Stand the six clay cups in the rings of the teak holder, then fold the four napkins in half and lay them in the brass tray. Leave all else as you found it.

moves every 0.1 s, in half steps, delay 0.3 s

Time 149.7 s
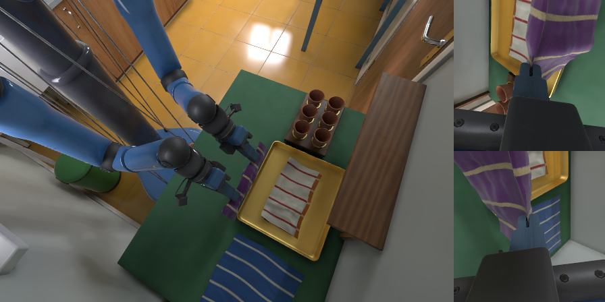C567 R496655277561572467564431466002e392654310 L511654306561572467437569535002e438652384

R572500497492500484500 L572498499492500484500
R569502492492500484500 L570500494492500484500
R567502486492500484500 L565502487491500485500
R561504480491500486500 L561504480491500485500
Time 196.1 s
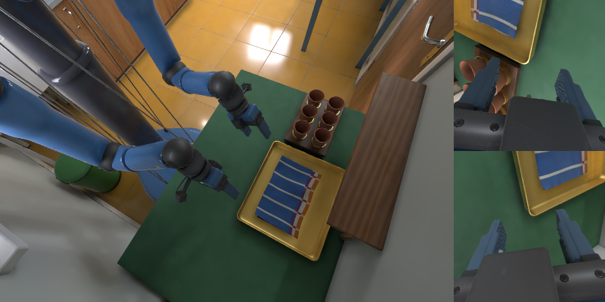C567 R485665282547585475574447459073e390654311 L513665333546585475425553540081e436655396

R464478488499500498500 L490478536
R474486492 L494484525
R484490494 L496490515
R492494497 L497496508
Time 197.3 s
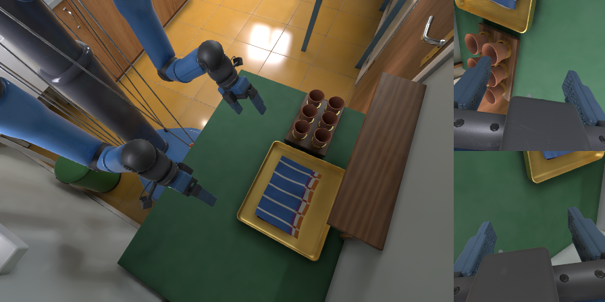C567 R469655277549583474573445460094e381656311 L508655349549583473427556540094e430656403

hold
hold
hold
hold
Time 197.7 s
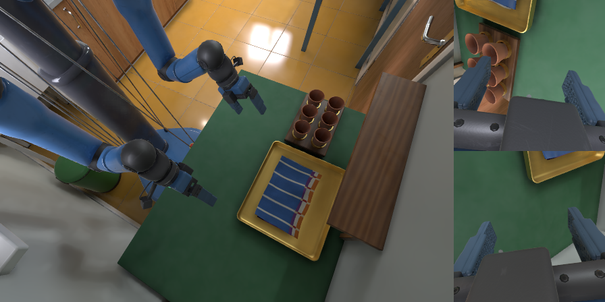C567 R469655277549583474573445460094e381656311 L508655349549583473427556540094e430656403

hold
hold
hold
hold
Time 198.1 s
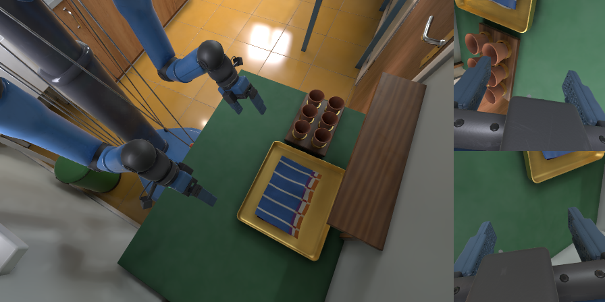C567 R469655277549583474573445460094e381656311 L508655349549583473427556540094e430656403

done
